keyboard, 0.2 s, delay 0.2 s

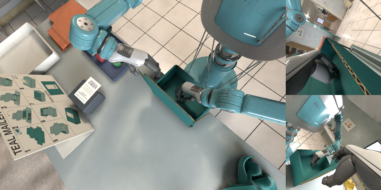R -58 444 216, 23 95 -22, 92 -29 -26, 65, tips 16 7 125, 21 87 125, 4 86 125. L 77 644 183, -37 92 -13, 62 14 -77, 0, tips 12 -40 123, 22 -46 124, 4 -51 125. Base. Camera 1463, -15 94 30, 99 15 0

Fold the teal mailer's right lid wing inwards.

R> d5 f2 w3 k1 e5 j2 L> thumb -1 1 0
